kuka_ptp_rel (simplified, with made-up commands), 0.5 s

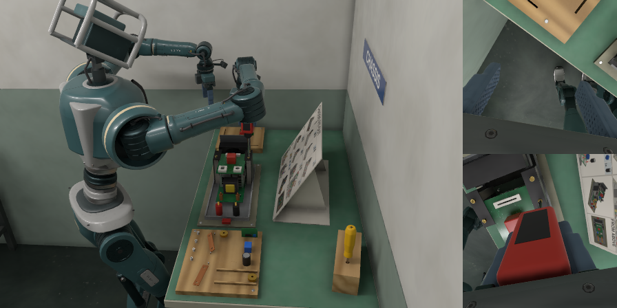R joints 101 20 -95 84 -80 88 16, 498 -56 260, 2 2 -100, 73 -68 0, 42. L joints 102 49 -105 84 -82 84 -160, 523 298 215, 0 0 -100, -24 -97 0, 84. Torso joints 451. Base. Camera -264 -1294 995, 42 75 -51, 86 -51 -4

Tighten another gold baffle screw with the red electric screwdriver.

R: PTP_REL {A1 -0.42, A2 -0.99, A3 0.48, A4 -2.17, A5 0.63, A6 1.59, A7 -2.14}
R: GRIP(31.9)
L: PTP_REL {A1 -0.12, A2 -0.62, A3 -0.05, A4 -0.38, A5 -0.02, A6 0.04, A7 0.22}
SET_torso({t1 0.8})
SET_base({forward -0.2, left 0.1, turn_left 0.01})
